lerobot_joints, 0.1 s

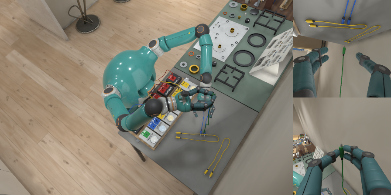R joints 128 52 -35 53 98 -62 80, 631 -90 669, 65 75 -9, 76 -65 2, 6, tips 0 -13 145, 12 10 147, -12 10 146. L joints 126 68 -115 109 -48 6 64, 567 44 148, 42 -72 -55, 86 51 -1, 69, tips 0 44 145, 12 -43 147, -12 -42 146. Torso joints 442. Base. Camera 778 -516 1475, -39 30 -87, 77 62 -13
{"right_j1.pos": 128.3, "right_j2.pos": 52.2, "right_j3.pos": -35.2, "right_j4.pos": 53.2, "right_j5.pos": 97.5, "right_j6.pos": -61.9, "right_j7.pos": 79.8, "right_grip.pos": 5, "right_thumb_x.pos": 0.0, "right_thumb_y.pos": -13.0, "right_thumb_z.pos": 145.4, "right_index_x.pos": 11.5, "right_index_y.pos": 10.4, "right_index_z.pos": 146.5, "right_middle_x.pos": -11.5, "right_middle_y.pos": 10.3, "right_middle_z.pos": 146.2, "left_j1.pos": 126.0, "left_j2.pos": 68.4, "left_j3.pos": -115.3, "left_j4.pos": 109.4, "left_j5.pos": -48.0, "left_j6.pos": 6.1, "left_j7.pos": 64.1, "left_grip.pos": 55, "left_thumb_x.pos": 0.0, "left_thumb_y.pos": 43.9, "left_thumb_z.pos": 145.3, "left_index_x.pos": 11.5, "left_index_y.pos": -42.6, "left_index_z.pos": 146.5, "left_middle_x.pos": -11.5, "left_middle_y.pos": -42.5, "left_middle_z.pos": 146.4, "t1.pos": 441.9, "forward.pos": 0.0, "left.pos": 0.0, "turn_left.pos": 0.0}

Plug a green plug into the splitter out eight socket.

{"right_j1.pos": 128.3, "right_j2.pos": 52.2, "right_j3.pos": -35.2, "right_j4.pos": 53.2, "right_j5.pos": 97.5, "right_j6.pos": -61.9, "right_j7.pos": 79.8, "right_grip.pos": 0, "right_thumb_x.pos": 0.0, "right_thumb_y.pos": 3.6, "right_thumb_z.pos": 137.9, "right_index_x.pos": 11.5, "right_index_y.pos": -3.0, "right_index_z.pos": 140.6, "right_middle_x.pos": -11.5, "right_middle_y.pos": -2.5, "right_middle_z.pos": 140.4, "left_j1.pos": 126.0, "left_j2.pos": 68.4, "left_j3.pos": -115.3, "left_j4.pos": 109.4, "left_j5.pos": -48.0, "left_j6.pos": 6.1, "left_j7.pos": 64.1, "left_grip.pos": 55, "left_thumb_x.pos": 0.0, "left_thumb_y.pos": 44.1, "left_thumb_z.pos": 145.3, "left_index_x.pos": 11.5, "left_index_y.pos": -42.9, "left_index_z.pos": 146.5, "left_middle_x.pos": -11.5, "left_middle_y.pos": -42.8, "left_middle_z.pos": 146.4, "t1.pos": 441.9, "forward.pos": 0.0, "left.pos": 0.0, "turn_left.pos": 0.0}
